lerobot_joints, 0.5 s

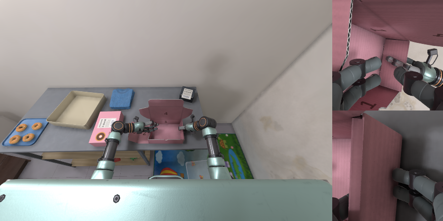R joints -1 -2 93 27 -79 84, 466 -108 28, 24 47 -85, 12 -88 -45, 11, tips 0 -15 144, 12 13 144, -12 13 144. L joints -3 6 89 72 -72 93, 461 77 95, 28 -87 -40, 11 -38 92, 15, tips 0 16 146, 12 -16 147, -12 -16 146. Torso joints 786. Base. Head 0 55. Camera 117 13 761, 58 -1 -82, 0 -100 1
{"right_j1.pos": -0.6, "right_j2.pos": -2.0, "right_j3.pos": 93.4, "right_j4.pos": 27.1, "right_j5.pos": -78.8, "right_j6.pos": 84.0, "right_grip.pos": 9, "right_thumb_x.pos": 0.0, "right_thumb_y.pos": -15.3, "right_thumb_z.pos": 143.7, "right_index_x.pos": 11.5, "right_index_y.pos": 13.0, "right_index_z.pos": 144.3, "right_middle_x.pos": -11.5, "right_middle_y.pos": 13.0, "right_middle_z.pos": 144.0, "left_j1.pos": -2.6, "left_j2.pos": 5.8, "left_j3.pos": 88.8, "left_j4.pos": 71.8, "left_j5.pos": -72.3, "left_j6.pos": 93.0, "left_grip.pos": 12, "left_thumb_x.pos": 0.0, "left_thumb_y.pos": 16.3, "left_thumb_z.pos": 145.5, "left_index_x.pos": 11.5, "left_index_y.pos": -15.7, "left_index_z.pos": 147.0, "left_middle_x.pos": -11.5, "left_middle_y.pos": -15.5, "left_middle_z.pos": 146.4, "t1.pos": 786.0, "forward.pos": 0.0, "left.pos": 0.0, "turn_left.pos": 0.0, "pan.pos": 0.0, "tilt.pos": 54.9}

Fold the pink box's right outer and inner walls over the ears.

{"right_j1.pos": -5.8, "right_j2.pos": -2.5, "right_j3.pos": 94.6, "right_j4.pos": 28.7, "right_j5.pos": -67.1, "right_j6.pos": 77.1, "right_grip.pos": 0, "right_thumb_x.pos": 0.0, "right_thumb_y.pos": 6.9, "right_thumb_z.pos": 133.5, "right_index_x.pos": 11.5, "right_index_y.pos": -3.9, "right_index_z.pos": 137.2, "right_middle_x.pos": -11.5, "right_middle_y.pos": -2.9, "right_middle_z.pos": 137.8, "left_j1.pos": -1.8, "left_j2.pos": 6.0, "left_j3.pos": 85.8, "left_j4.pos": 73.5, "left_j5.pos": -72.3, "left_j6.pos": 90.6, "left_grip.pos": 21, "left_thumb_x.pos": 0.0, "left_thumb_y.pos": 16.7, "left_thumb_z.pos": 145.4, "left_index_x.pos": 11.5, "left_index_y.pos": -29.8, "left_index_z.pos": 149.0, "left_middle_x.pos": -11.5, "left_middle_y.pos": -24.4, "left_middle_z.pos": 148.5, "t1.pos": 784.9, "forward.pos": 0.0, "left.pos": 0.0, "turn_left.pos": 0.0, "pan.pos": 0.0, "tilt.pos": 54.9}
